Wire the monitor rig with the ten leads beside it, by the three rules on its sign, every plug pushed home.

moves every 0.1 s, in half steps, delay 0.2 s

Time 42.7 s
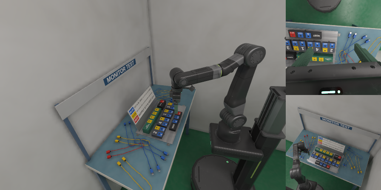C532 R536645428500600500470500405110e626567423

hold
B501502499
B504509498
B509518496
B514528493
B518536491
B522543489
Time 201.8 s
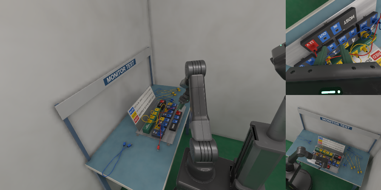C532 R553699488454589494433461437035e559580427

R418492394452530480500
R417496392455528478500
R417504392460526474500
R416510395463524472500
R418516397467522470500
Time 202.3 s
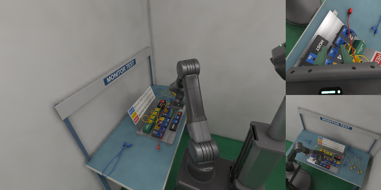C532 R531696459462585463412455485035e547575420

R419522398468520469500
R421534402470520467500
R426546405473520468500
R435562418480516472500
R447572435487512478500
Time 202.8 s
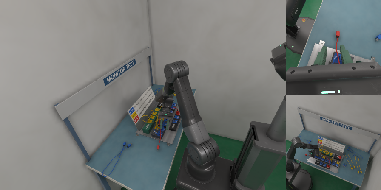C532 R509701432477579444403482514035e530576415

R467568460492508489500
R485554479
R496534491
R499518496
R499508498
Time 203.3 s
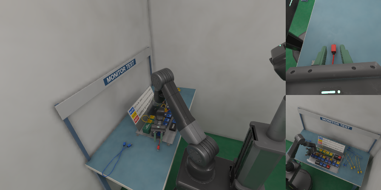C532 R498718418484576436403500524035e513586421

hold
hold
hold
R501508494
R502520489499504498500
R501532484499506498500
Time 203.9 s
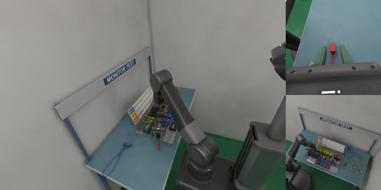C532 R497721417484576437403500524035e512588423

R501536487498508501500
R500528490
R501516494500502500500
hold
hold
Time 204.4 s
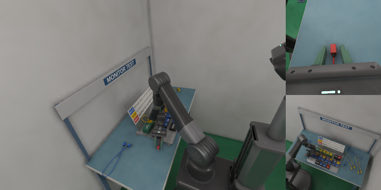C532 R497728415481575436404500529035e509594427

R502500499500500500465
hold
hold
R500498497
hold
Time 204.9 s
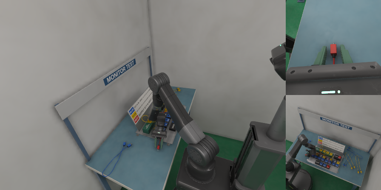C532 R497729415481575436404501529035e509595428

hold
hold
hold
R502478499
R502452503
R505420514501500502500
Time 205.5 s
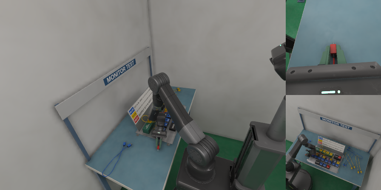C532 R497729415481575436404501529015e509594428

R507396524503498500500
R514388544510492503500
R518396563515484507500
R523412584519480509500
R526426599524476510500
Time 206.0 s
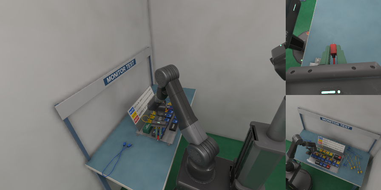C532 R499705422482578439403497525015e519579415

R529442611527474510500
R530456619528474512500
R530470623528472512500
R530480626531472513500
R528488627531472513500
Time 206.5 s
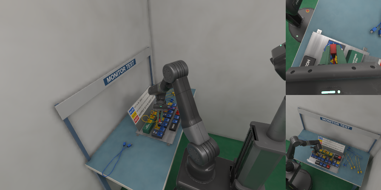C532 R506689451486588455401484501015e529573411

R529494629531472513500
R529502629531470513500
R526506628534470513500
R525510629535470515500
R525514629535468515500
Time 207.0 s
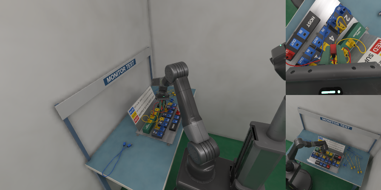C532 R514687485484596475408477469015e533578421

R525518629538468515500
R520520630539466517500
R516522628541462517500
R514526624544460518500
R508530616545458519500
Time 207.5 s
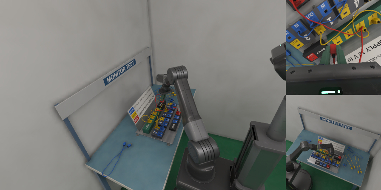C532 R520691520474597500425480437015e537589435

R504534607544460521500
R498550592535470515500
R494562575524482510500
R491564546512490506500
R492554520
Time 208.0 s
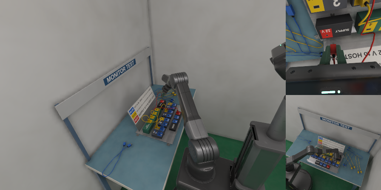C532 R522701549457588521453498412015e543606450

R495534503
R499516498
R500504497
hold
hold
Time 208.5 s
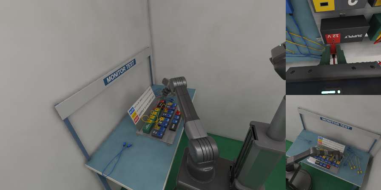C532 R521711554454586523455500411015e543617456

hold
R498500497
R497504495
R497508495
R500510497
R500512497
R500512497
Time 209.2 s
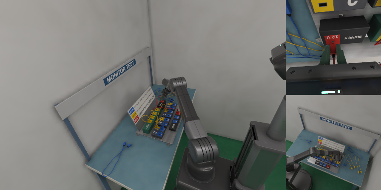C532 R520712553454586523455500411015e543618457

R500512497
hold
hold
R500512497
R500518497
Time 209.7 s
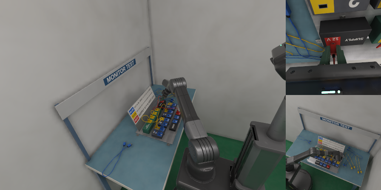C532 R520714553454586523455500411015e543619457

R499524496
R499528496
R499534496
R500534497
R500532497
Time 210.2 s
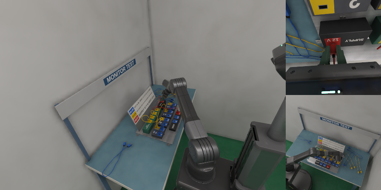C532 R520714553453585524455500411015e543620458

hold
hold
R499522496
R499512496
R499504496
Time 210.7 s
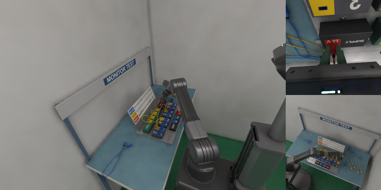C532 R520715553452584524455500411015e543620458

R500498497497500495517
hold
R500498497
hold
hold
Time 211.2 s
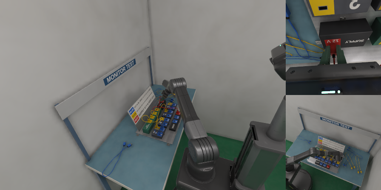C532 R520715553454586523455500411015e543620457

hold
hold
hold
R505486494500500500503
R510472490
R520440483
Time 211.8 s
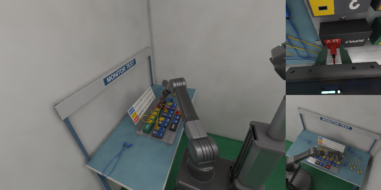C532 R520715553454586523455500411032e543620457

R524414476500498497500
R519392465503490480500
R507390451504482463500
R487396436503476452500
R473408426503474444500
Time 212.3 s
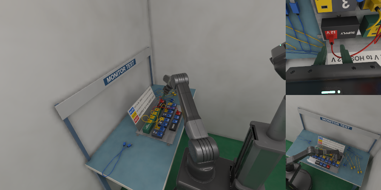C532 R525699548459588522458503409035e544606450

R459422417503472444500
R450434411503474449500
R442446407504476453500
R437454403503478456500
R434462402503480459500
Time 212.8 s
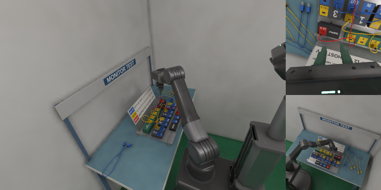C532 R517676529497598520485519403035e531587431

R433470401502482462500
R431478402501484467500
R428482401500484468500
R428486401501484470500
R428490401501484470500
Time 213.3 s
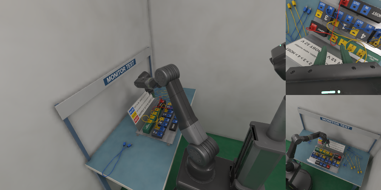C532 R499666504528593525511523403035e518577412

R428494401502486472500
R427500402502486472500
R427508402500486473500
R427514402502488474500
R426520405502488474500
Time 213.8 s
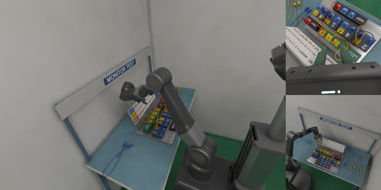C532 R481664481547583532528520406035e506576398

R427526407502488474500
R428534409500488476500
R430542410501488477500
R433552415501488477500
R438562422501488477500
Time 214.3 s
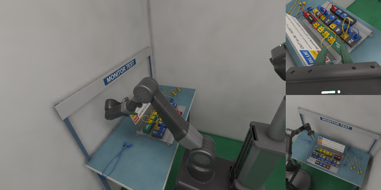C532 R459670453562567540545512411035e489584388

R445576429501490480500
R450586435502492482500
R456598445500494486500
R463606455500494490500
R475602468
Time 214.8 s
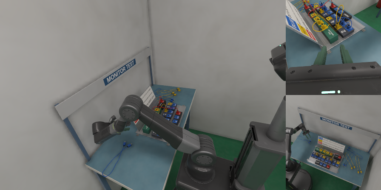C532 R443689433570553548555503417035e469601378

R486592480
R496568491
R499546496
R500534500
R502532499
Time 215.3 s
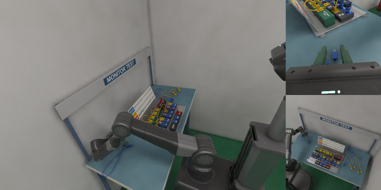C532 R436712425571549550557501418035e457621374

R502524499
R502516499
hold
hold
R501498502
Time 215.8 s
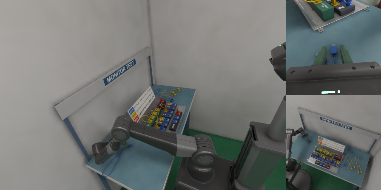C532 R436721424571550550557501418035e455626374

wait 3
R503500500
R504500502
hold
hold
R503498500
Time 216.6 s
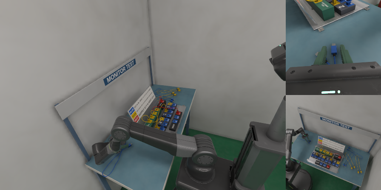C532 R436722425571550550557501418035e454627374

hold
R507502503
R512512506
R516524508
R517534510497500500500
R516534508
R512524506
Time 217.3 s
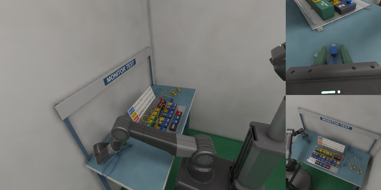C532 R437723426571550550557501418035e454628375

R507512503
R503504500
hold
R503502500500502500465
hold
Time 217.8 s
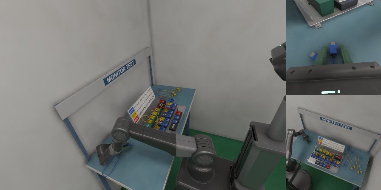C532 R440730427571550549557500418035e453630376

R503502500500500500500
hold
hold
hold
hold
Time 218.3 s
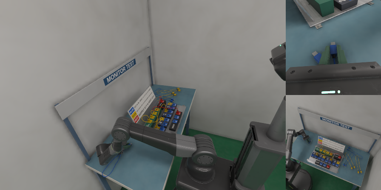C532 R440729428571550549557501418017e453630376

hold
R504480499
R507454503
R516418508
R526396513501502504500
R544390521498508514500
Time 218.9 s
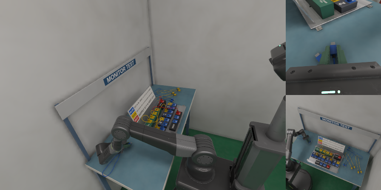C532 R440727427571550549557500418017e455627376

R560400529497512524500
R575416538497516531500
R586434542498518536500
R595452548498520538500
R600466552497522541500
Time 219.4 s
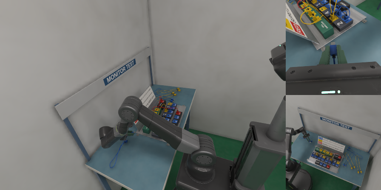C532 R450702433567560544552506415017e472598381

R601478554497522544500
R602488555497522544500
R602496555497522544500
R602502555498522546500
R600508555497522548500
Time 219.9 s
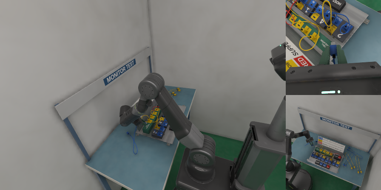C532 R476692446547583531529519406017e501576389

R598512556497524548500
R594516557496526549500
R590520554497526551500
R576520549497524548500
R562516542498522543500
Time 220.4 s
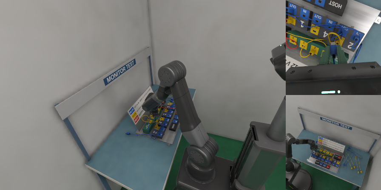C532 R505695463508598520496521402017e525568397

R549516534496520539500
R542518532496518539500
R535520532497520541500
R529524531499520540500
R527540532499516533500
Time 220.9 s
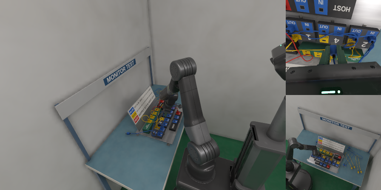C532 R520699474476595519471512405017e539569408

R523556533499510523500
R511560522499506513500
R501550509
R497530500
R500514497
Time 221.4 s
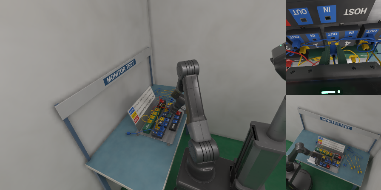C532 R528712483452585523456499410017e549579425

R500506497
hold
hold
hold
hold
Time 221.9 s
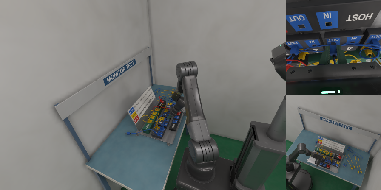C532 R527717484452585523456500410017e549582429

hold
R498498497
hold
R499498496
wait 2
R499504498
R497510500
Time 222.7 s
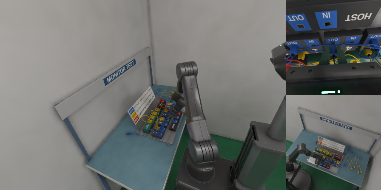C532 R527717483452585523456500410017e549582429

R491508504
R481502508
R477498509
R477498509
R477498509
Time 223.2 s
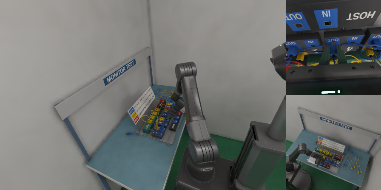C532 R525718485452585523456500410017e547583430

R480498507
R494498502
R510496493
R518496490
R516496488
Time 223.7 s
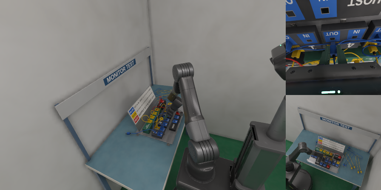C532 R520718487453585523456500410017e544584431

R510496493
hold
hold
hold
R499500498502500503500
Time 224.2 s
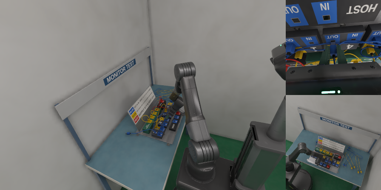C532 R523717485452585523456500410017e546583430

R499502498502502506500
R502506499
R502508499501500502500
R499512498
R499512498
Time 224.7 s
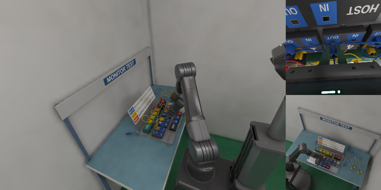C532 R523718485450583524455499411017e547584431

R497510500
hold
hold
hold
R497512500
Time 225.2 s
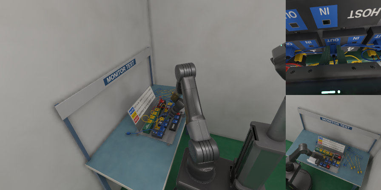C532 R524720485450583524455499411017e548585433

R497518500
R497524500
R497530500
R497536500
R497540500
hold
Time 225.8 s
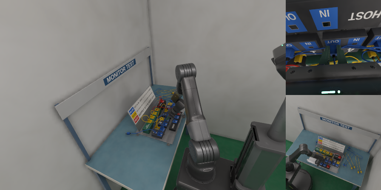C532 R524721485449582525455500410017e548586434

R497502502500500500500
hold
hold
hold
hold
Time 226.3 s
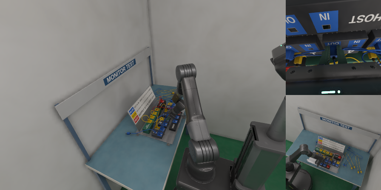C532 R524722485448581525456499410017e549587435

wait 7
R497500502
hold
R497500502500500500515
hold
hold
hold
hold
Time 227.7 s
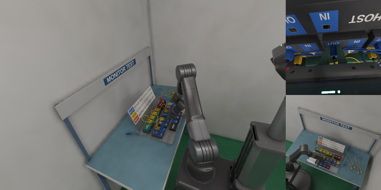C532 R524722485448582525456499410017e549587435

hold
hold
hold
R500500497497500492493
R500498497494500485500
R503496493486500473500
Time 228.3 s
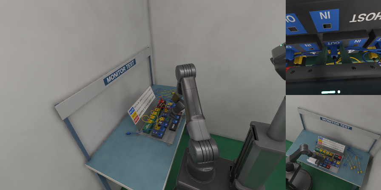C532 R524722486448582525455499410032e549587435

R505496494481500462500
R505498494478502452500
R508500494477502450500
R508506494482502457500
R511512495486500466500
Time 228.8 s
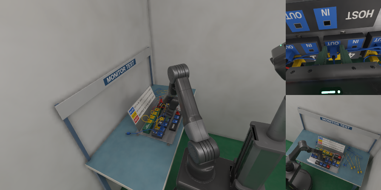C532 R525722485472595513455499411032e537585431

R507510495492500481500
R502506496497500492500
R493504500
R485504503
R479504508
